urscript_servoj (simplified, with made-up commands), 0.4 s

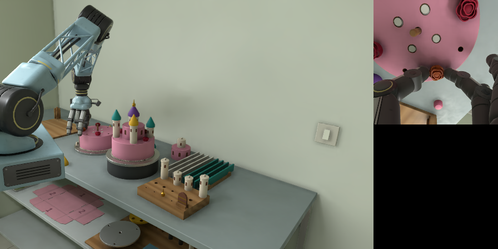R joints -36 58 38 84 -41 54 -140, 453 653 119, 0 -3 -100, -69 -72 2, 24, tips 0 -23 174, 30 94 177, 0 24 178, -30 95 176. Torso joints 654. Base. Camera -15 -955 658, 56 77 -29, 82 -57 6
servoj([-0.6254, 1.0056, 0.6587, 1.4741, -0.7113, 0.9393, -2.4466])
rq_move(215)
set_thumb([0.000, -0.023, 0.174])
set_index([0.030, 0.094, 0.177])
set_middle([0.000, 0.024, 0.178])
set_ring([-0.030, 0.095, 0.176])
set_torso([0.654])
set_base([0.000, 0.000, 0.0000])

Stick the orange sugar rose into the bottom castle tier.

servoj([-0.6276, 1.0079, 0.6577, 1.4719, -0.7106, 0.9441, -2.4466])
rq_move(188)
set_thumb([0.000, -0.035, 0.175])
set_index([0.030, 0.111, 0.168])
set_middle([0.000, 0.031, 0.177])
set_ring([-0.030, 0.112, 0.167])
set_base([0.000, 0.000, -0.0001])
